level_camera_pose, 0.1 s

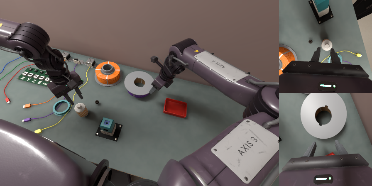R 129 547 408, -19 97 15, 62 0 78, 64. L -243 522 303, 13 98 -13, -70 0 -71, 34. Base. Camera 643, 7 83 56, 100 -8 0
R532637352481597515562500578064 L439630326513598487430500429034 B500500500

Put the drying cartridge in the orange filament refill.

L439630324512598487430500429034
